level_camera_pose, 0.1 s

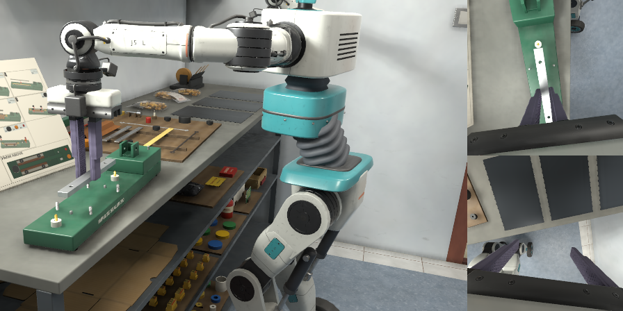R 151 230 1901, 0 100 0, 61 0 80, 128. L -269 332 887, 1 100 0, 98 -1 -20, 19. Base. Camera 428, 2 30 95, 100 -5 0
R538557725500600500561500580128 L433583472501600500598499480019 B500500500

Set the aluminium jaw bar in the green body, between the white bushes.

L432588471500600500598500480000
